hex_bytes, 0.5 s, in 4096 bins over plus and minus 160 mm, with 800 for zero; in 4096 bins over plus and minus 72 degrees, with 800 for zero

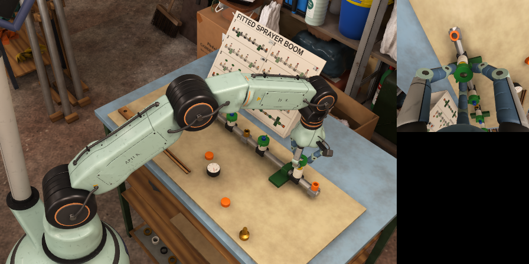R 309 977 856, 0 100 0, -100 0 10, 32, tips 0 -23 146, 21 13 146, -21 13 146. Base. Camera 1104, 0 71 70, 100 0 0

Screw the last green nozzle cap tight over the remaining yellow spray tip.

7E380884A8028087B8E0B800800800800800800800800800800800800
